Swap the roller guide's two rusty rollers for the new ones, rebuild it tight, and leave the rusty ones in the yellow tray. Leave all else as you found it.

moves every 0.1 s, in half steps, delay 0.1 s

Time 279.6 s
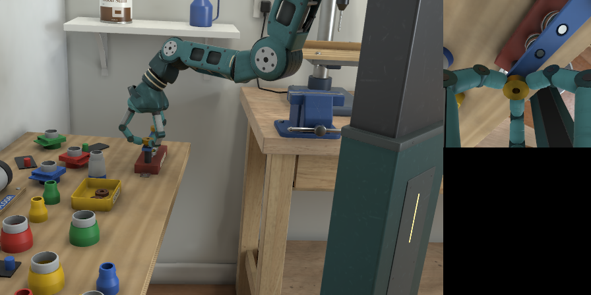C519 R457606558502600499600498499024t500478636i518510636m484509635e529541522

R500500500502508504500t500499500i501500500m499500500
R499500502502494501500t500499500i501501500m499501500
R499500502501478498500t500498500i502501500m498501500
R500500500501444498500t500498500i502501500m498501500
R500500500500414500500t500496500i503502500m497502500
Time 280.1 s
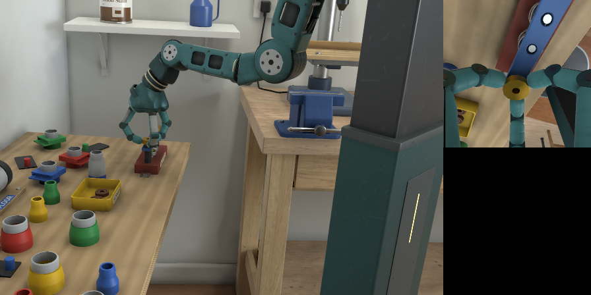C519 R457606557501600500600499492029t500476636i520511636m482510636e530541522

R499498502499394502500t500498500i502501500
R498498503499384502500m497502500
R498498503499382502500t500501500
R498500503500382500500i501500500
R497500500500380500500
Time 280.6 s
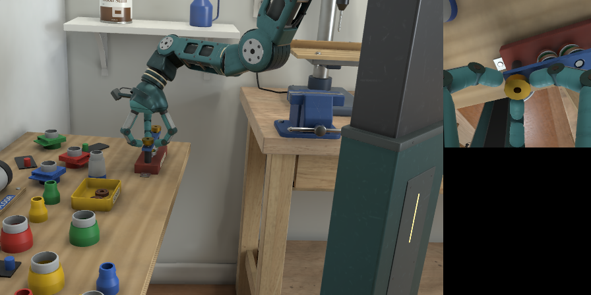C519 R458606558500600500569500573035t500473636i522513636m478512636e521537530

R498498499498380499500
R498498499498382499500
R500498500498382499500m499500500
R500498500498382499500
R498498499498382499500
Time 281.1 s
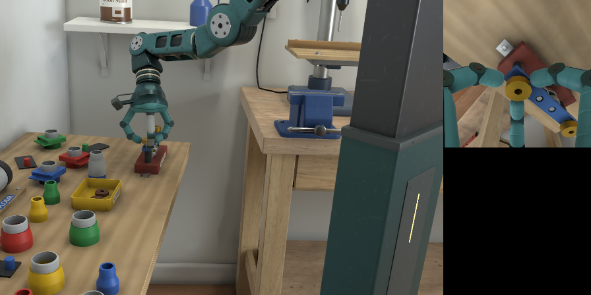C519 R457606558500600500467500594035t500474636i522513636m478513636e503526540

R498500499500382500500
R500500497500380500500
R501500498500380500500
R501500498500382500500
R500500500500382500500
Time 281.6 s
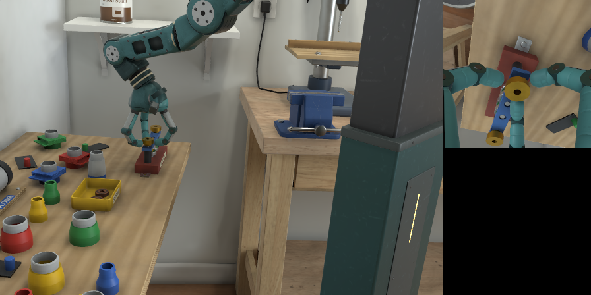C519 R457605558500600500400500502036t500474636i523513636m477513636e496523532

R500500500500382500500
R501500498502382501500
R501500498502382501500
R503500500500380500500
R503500500500380500500
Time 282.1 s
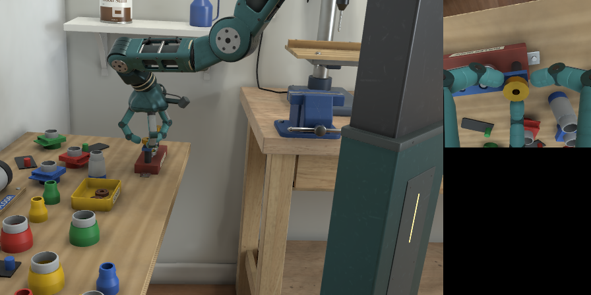C519 R457605557500600500452500412036t500474636i523513636m477513636e512535522

R503500500499382502500
R503500500499382502500t500502500i498499500m502499500
R502500501502388501500t500505500i496498500m504498500
R500500500502396501500
R499500502500424503500t500499500i496498500m504498500
